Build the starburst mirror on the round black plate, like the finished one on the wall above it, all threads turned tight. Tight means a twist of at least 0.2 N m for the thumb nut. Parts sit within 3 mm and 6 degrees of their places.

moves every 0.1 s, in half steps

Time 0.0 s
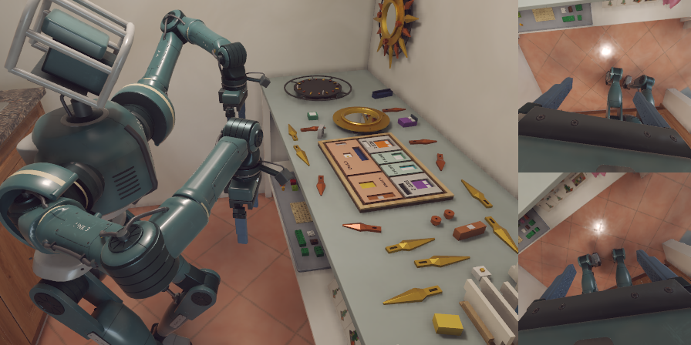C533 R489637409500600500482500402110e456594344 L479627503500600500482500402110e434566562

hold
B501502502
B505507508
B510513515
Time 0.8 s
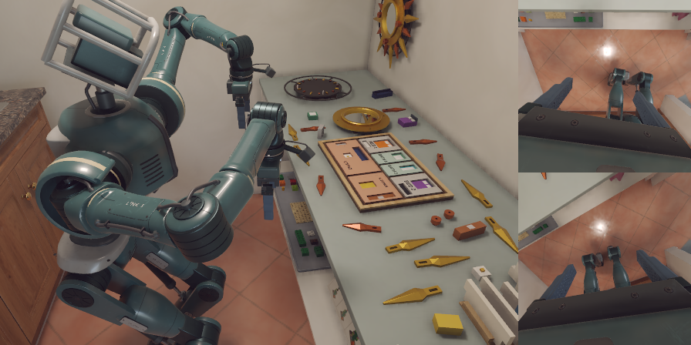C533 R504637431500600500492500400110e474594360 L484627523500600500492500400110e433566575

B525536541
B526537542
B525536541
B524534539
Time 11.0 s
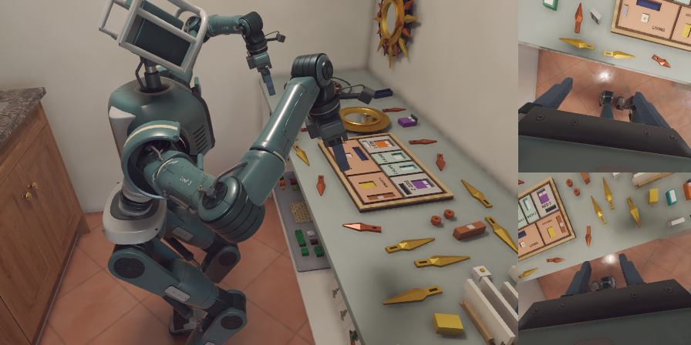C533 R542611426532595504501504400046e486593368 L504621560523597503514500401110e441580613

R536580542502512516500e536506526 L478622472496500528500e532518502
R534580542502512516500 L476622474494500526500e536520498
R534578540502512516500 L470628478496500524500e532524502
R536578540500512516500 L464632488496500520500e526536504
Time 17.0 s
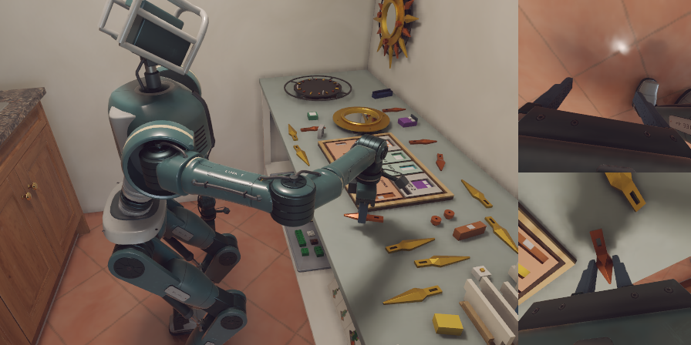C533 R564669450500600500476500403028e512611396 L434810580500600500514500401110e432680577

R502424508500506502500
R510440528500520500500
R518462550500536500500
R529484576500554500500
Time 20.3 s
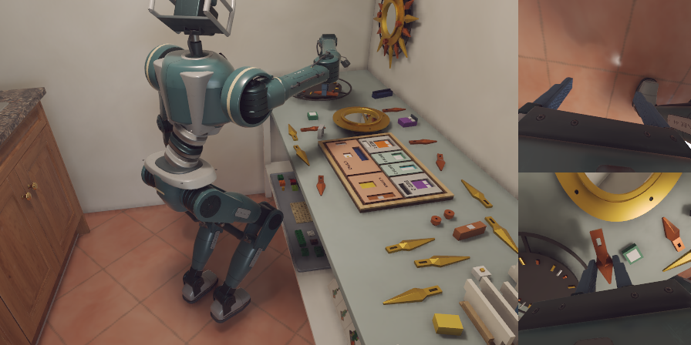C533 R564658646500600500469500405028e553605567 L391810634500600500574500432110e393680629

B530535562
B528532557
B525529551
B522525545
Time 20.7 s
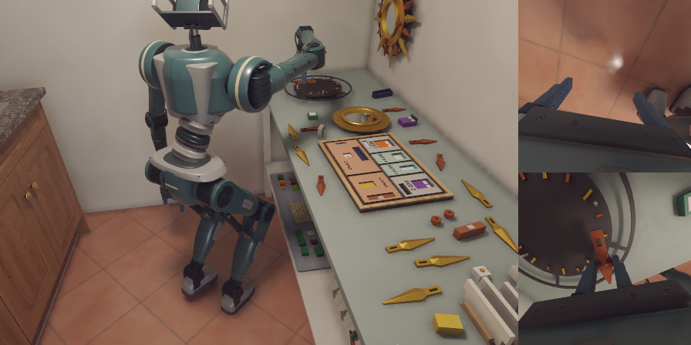C533 R545658682500600500484500401028e547605604 L376810642500600500584500445110e378680638

B518520538
B514516530
B511511521
B507507513
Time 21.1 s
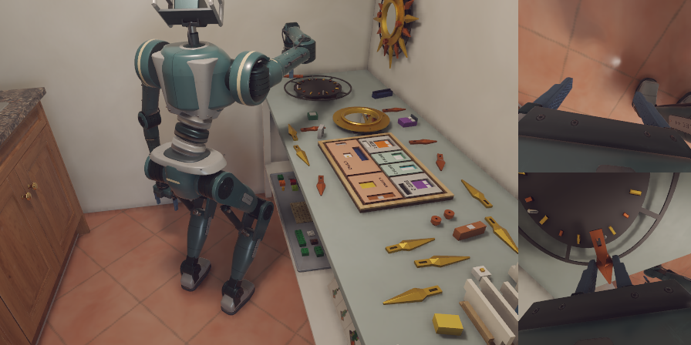C533 R533658698500600500492500400028e540605623 L369810645500600500588500452110e370680641

hold
hold
hold
hold
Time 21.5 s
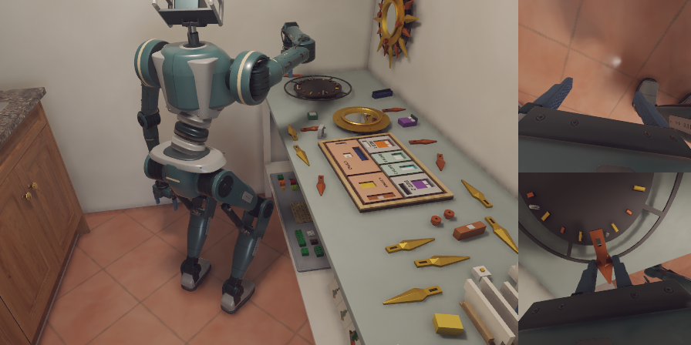C533 R533658699500600500493500400028e540605624 L368810645500600500588500452110e369680642

hold
hold
R500508502
R498520506502498500500
R498540506
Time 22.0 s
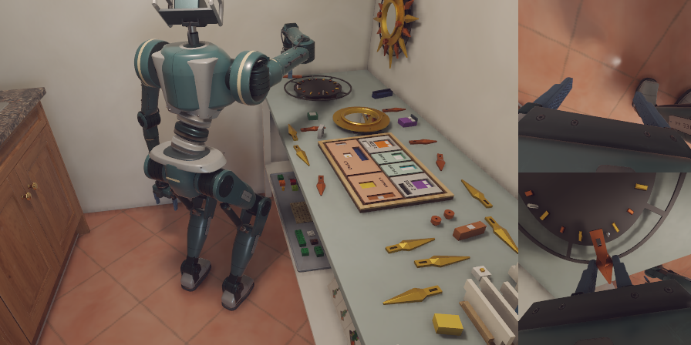C533 R533660700500600501493501400028e540606625 L368810645500600500588500452110e369680642

R500550506
R500546502
R500532500
R500516500
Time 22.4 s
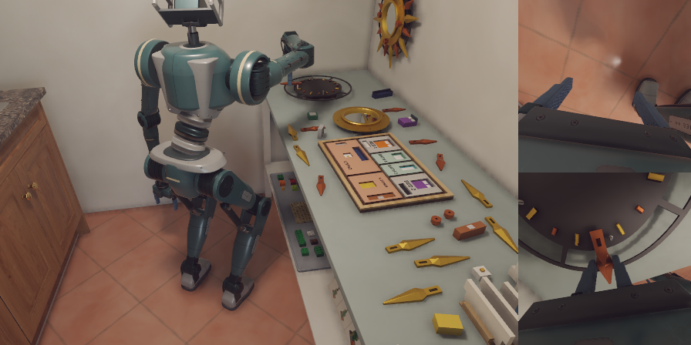C533 R533669700500600501494501400028e539611625 L368810645500600500588500452110e369680642

hold
hold
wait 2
R500500500502498498500
R500502500
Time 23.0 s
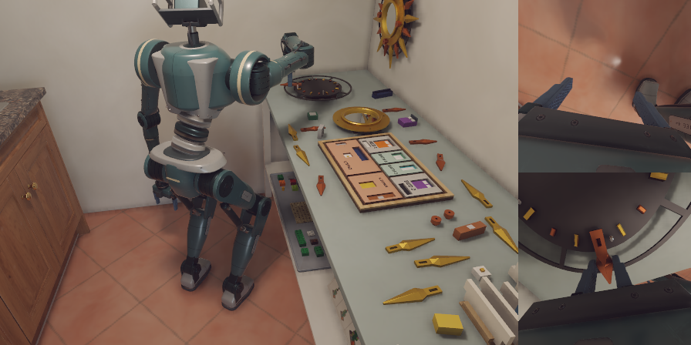C533 R533669700501600502494502400028e540611625 L368810645500600500588500452110e369680642

R500508498
R500512498
R500512500
R500508500500500500510
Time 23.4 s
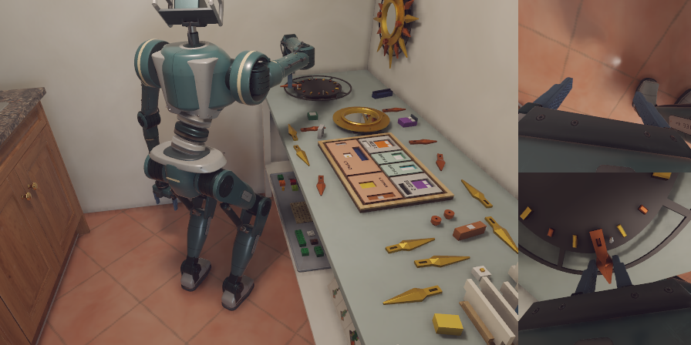C533 R533671700501600502494502400028e540612625 L368810645500600500588500452110e369680642

R500504500
R500502500
hold
hold
hold
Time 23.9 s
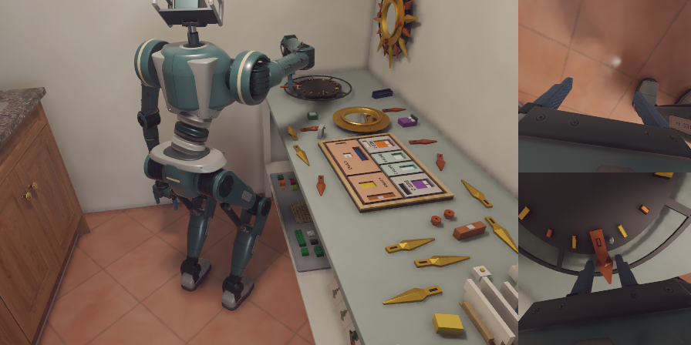C533 R533672700501600502494502400039e540612625 L368810645500600500588500452110e369680642

R500486500
R500470500
R500448496
R502436486500498500505
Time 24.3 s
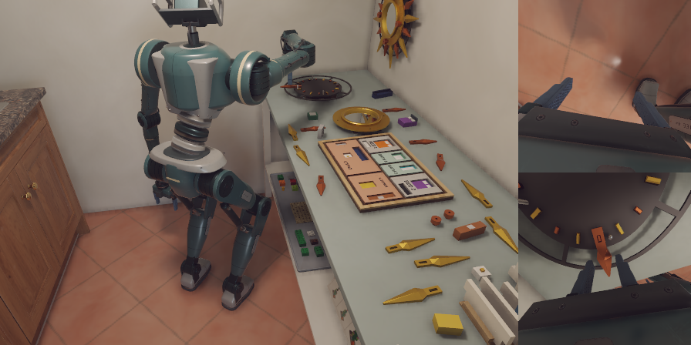C533 R533664700501600502495502400039e540609624 L368810645500600500588500452110e369680642

R508446460
R513466432498496502500
R521486406498494502500
R523496390498492500500
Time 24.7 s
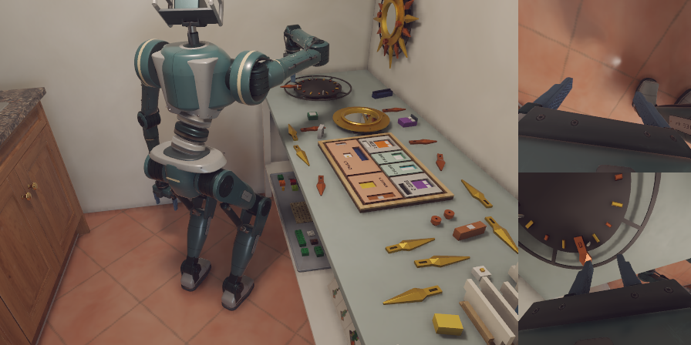C533 R536658684501600502498502400044e552605613 L368810645500600500588500452110e369680642

R523500382498492500500
R523500380498492502500
R523502380498492502500
R523502382498492502500
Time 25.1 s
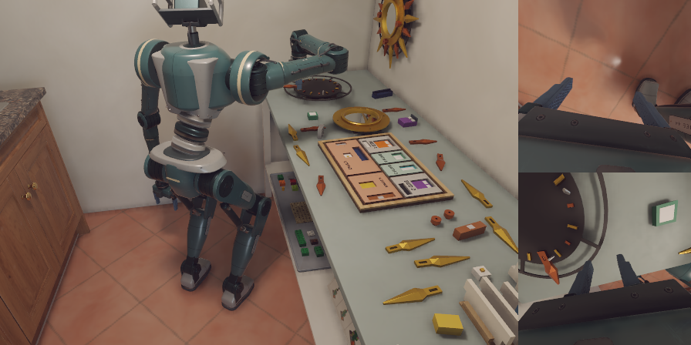C533 R541658660501600502504502400044e565606592 L368810645500600500588500452110e369680642

R523502382498492500500
R523502382498492500500
R523502380498492500500
R523502380496494502500
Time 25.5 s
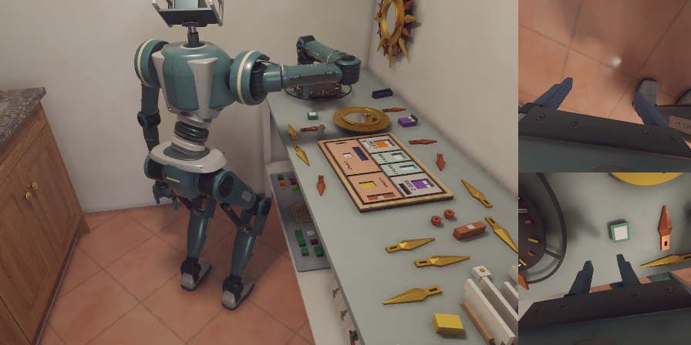C533 R545658635501600502509501400044e571607568 L368810645500600500588500452110e369680642

R523500382496492502500
R523500384498492502500
R523502386498492500500
R521502394498494500500
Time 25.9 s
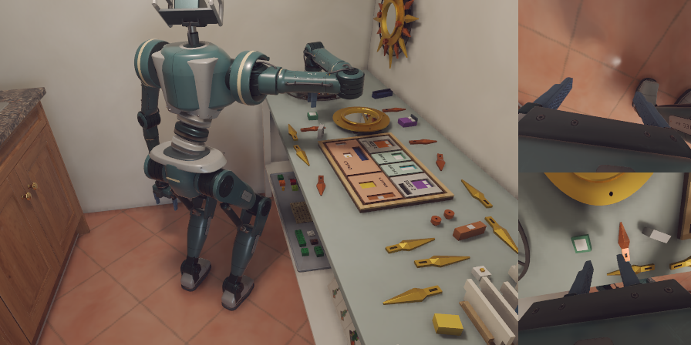C533 R550658611500600501515501401044e568609541 L368810645500600500588500452110e369680642

R515500422498496500500
R510500450
R504502478498498500500
hold
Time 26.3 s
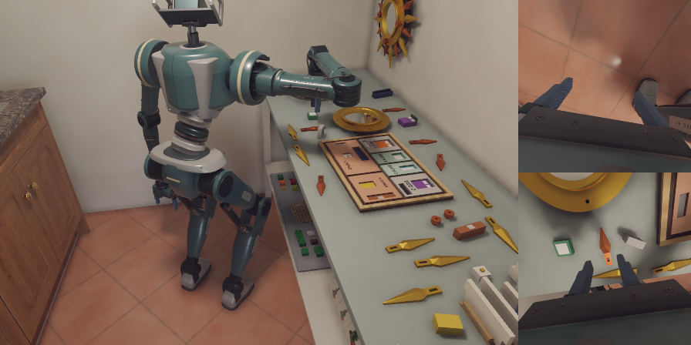C533 R551658602500600500516500401044e563609528 L368810645500600500588500452110e369680642

R500500500
hold
R502502500
R500510500
R500524498
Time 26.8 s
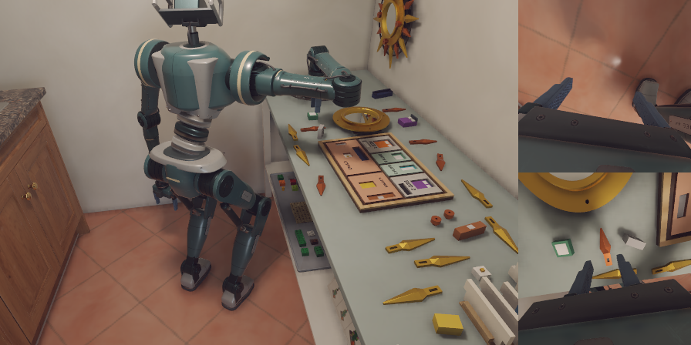C533 R551659602500600500516500401044e563610528 L368810645500600500588500452110e369680642

R498548496
R498568496500502500500
R498578498
R500574500
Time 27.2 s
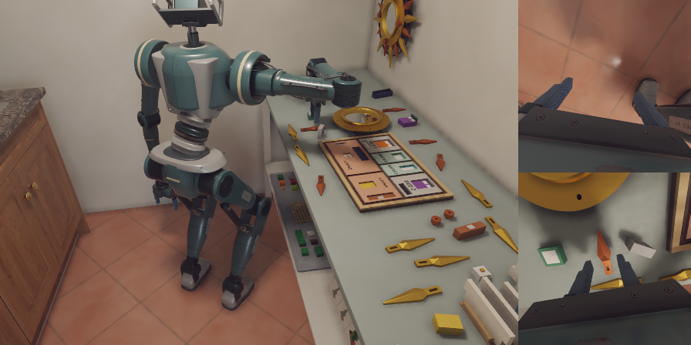C533 R551671601500600499516499401044e563610528 L368810645500600500588500452110e369680642

R500556500
R500536500
R500516500
hold
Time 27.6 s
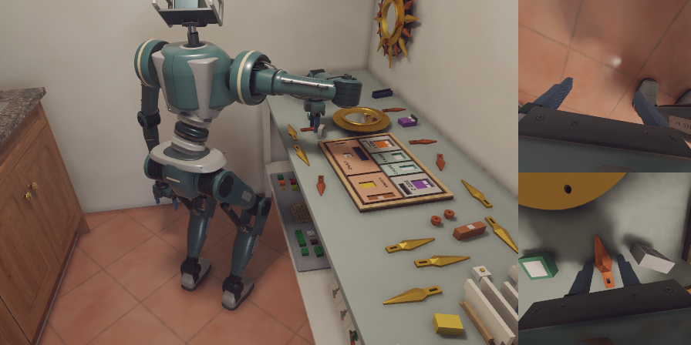C533 R551680601500600499516499401044e564611529 L368810645500600500588500452110e369680642

hold
R500500500502500500475
hold
hold
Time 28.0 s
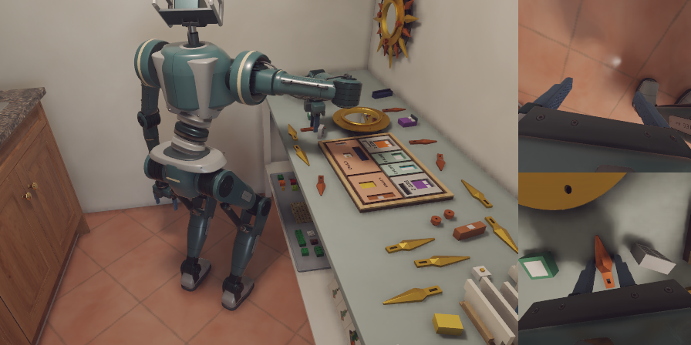C533 R551680601500600500516500401030e563611528 L368810645500600500588500452110e369680642

R500500500
hold
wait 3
R500486500
R500466500
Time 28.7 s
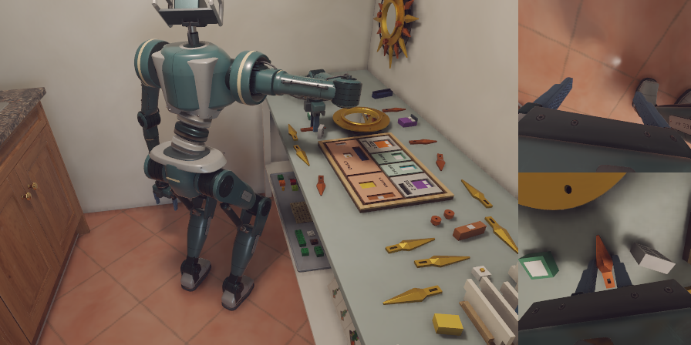C533 R551679601500600500516500401028e563611528 L368810645500600500588500452110e369680642

R500438502
R502418502
R504414508498502500500
R510426520498508500500
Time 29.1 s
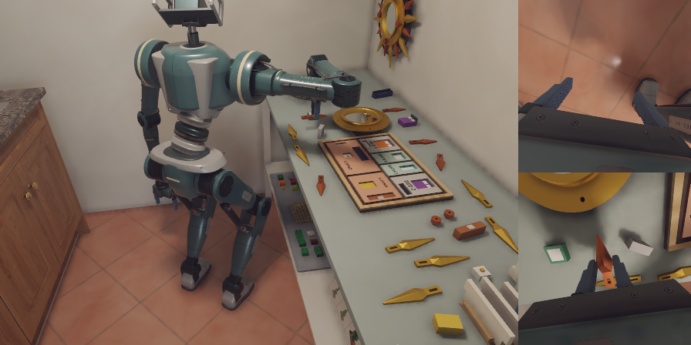C533 R551664602500600500515500401028e563610528 L368810645500600500588500452110e369680642

R524454548498518500500
R541478576500530500500e527492576
R551494598500538500500e529488594 Le500500500
R557498607500542500500e525486602
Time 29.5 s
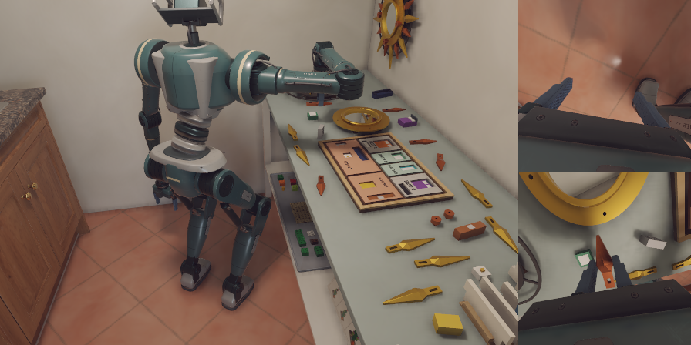C533 R559657616500600499496499400028e568608542 L368810645500600500588500452110e370680642

R557500611500544500500
R557502613502544500500
R559502613502544498500
R559502613502544498500
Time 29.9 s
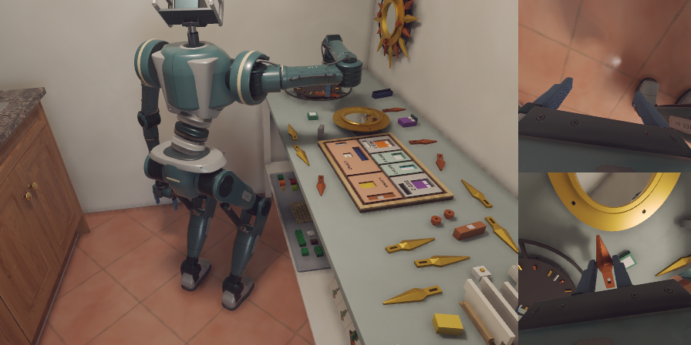C533 R571657639499600499465499406028e571607565 L368810645500600500588500452110e369680642

R559500611502546498500
R559502609500544498500e475492616
R557502603500540498500
R553500596502538498500
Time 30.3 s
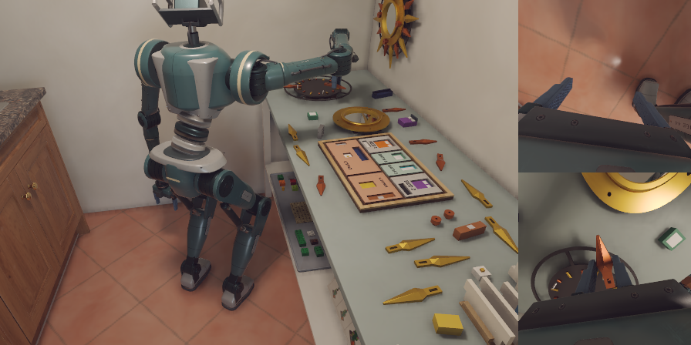C533 R583657661499600499438498422028e566606589 L368810645500600500588500452110e369680642

R541502576502530498500
R531502554502520498500
R518502530500512498500
hold
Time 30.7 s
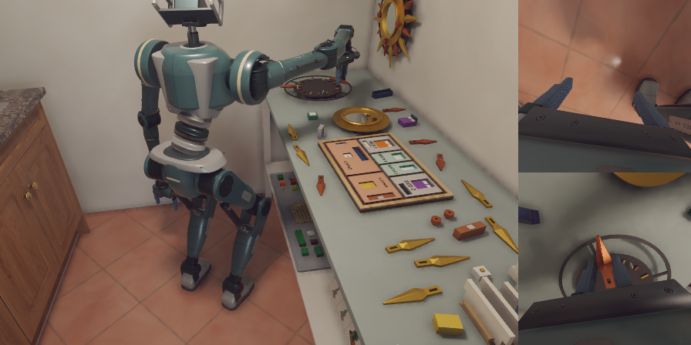C533 R589657673499600500425499433028e558606606 L368810645500600500588500452110e369680642

R502502502
hold
hold
R500506498502500498500
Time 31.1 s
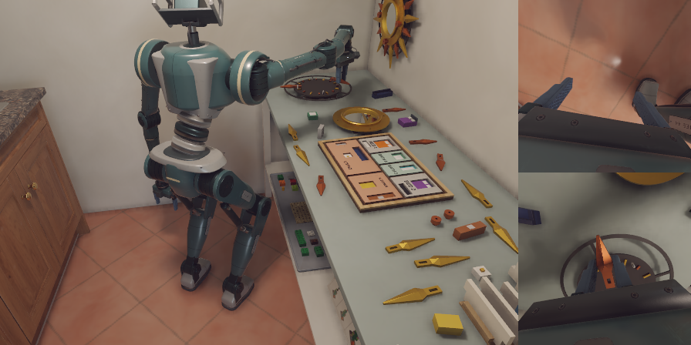C533 R589658674499600500425499434028e557606606 L368810645500600500588500452110e369680642

R498516494504498496500
R498534492
R498550494502500498500
R498552498
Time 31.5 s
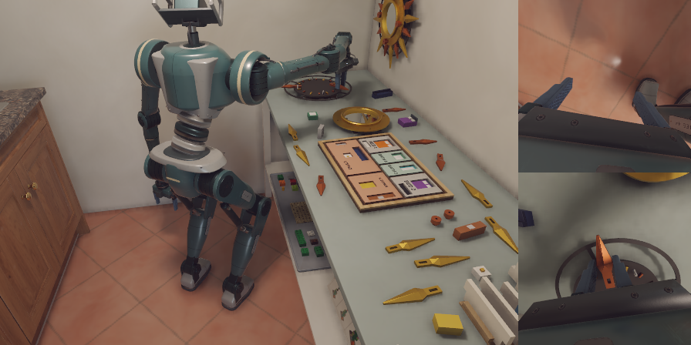C533 R589666673502600502426502433028e560609602 L368810645500600500588500452110e369680642

R500540500
R500522500
hold
hold
hold
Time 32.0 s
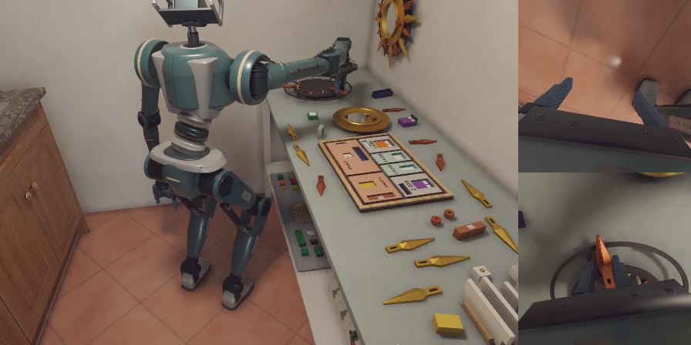C533 R589670673502600502426503433028e560611602 L368810645500600500588500452110e369680642

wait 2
R500502500500498498500
R500506500
R500510500
R500510500
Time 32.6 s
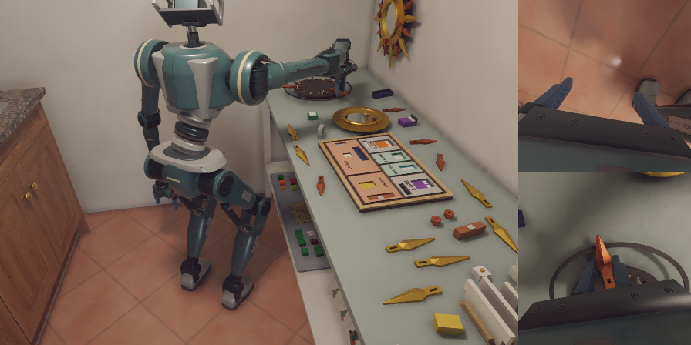C533 R589671672503600502426503433028e560612602 L368810645500600500588500452110e369680642

R500508502500500500510
hold
hold
hold
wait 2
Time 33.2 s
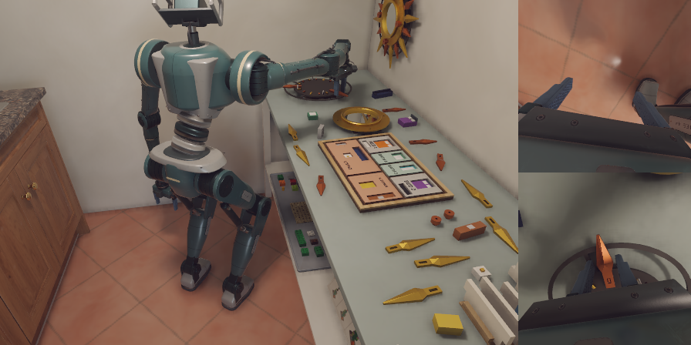C533 R589672673503600502426503433038e560612602 L368810645500600500588500452110e369680642

R500488500
R500472498
R498450496500502500500
R494438488500504500509
